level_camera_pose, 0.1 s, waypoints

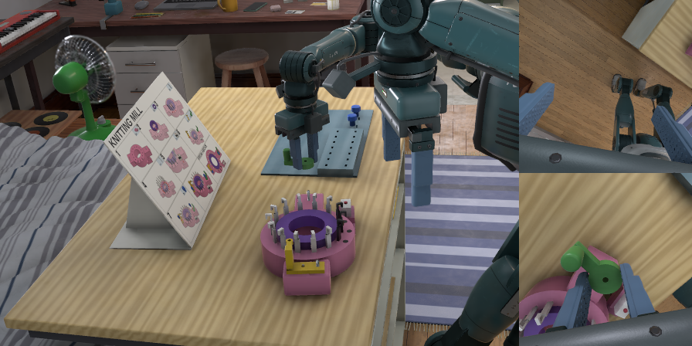R 31 677 1348, 0 100 0, 78 0 62, 33. L 138 413 766, 0 100 0, -11 0 99, 110. Base. Camera 800, -5 46 89, 100 10 0
R508669587500600500578500562033 L535603441500600500489500599110 B500500500

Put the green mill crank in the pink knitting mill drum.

R508670580500600500586500552027 L534603442
